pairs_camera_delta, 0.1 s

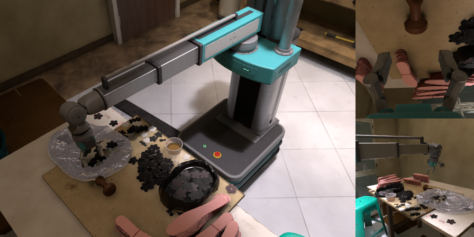R -296 144 1103, 19 82 54, 70 -50 51, 55. Camera 1026, 0 -72 -70

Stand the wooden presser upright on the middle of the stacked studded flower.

position x=+0 y=+4 z=+5 rotation rx=+0.0 ry=-0.1 rz=+0.0
